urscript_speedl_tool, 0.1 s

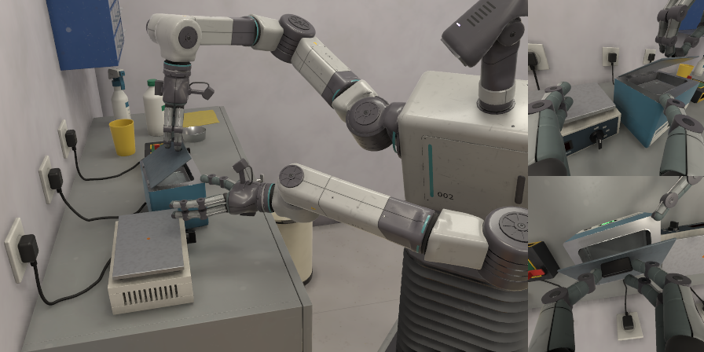R -222 418 1091, -15 99 -6, 10 -4 -99, 34, tips 0 -27 145, 12 28 147, -12 19 145. L -165 486 951, -95 6 30, 30 -1 95, 125, tips 0 72 146, 12 -70 147, -12 -70 147. Camera 609, -2 43 90, 100 4 0

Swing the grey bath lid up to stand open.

speedl(in_tool([-0.072, 0.008, -0.047, 0.08, 0.19, -0.02]), a=5) # right
rq_move(217) # right
set_thumb([0.000, 0.000, 0.000]) # right
set_index([0.000, 0.000, 0.000]) # right
set_middle([0.000, 0.000, 0.000]) # right
speedl(in_tool([0.000, 0.000, 0.000, 0.00, 0.00, 0.00]), a=5) # left
rq_move(2) # left
set_thumb([0.000, 0.000, 0.000]) # left
set_index([0.000, 0.000, 0.000]) # left
set_middle([0.000, 0.000, 0.000]) # left
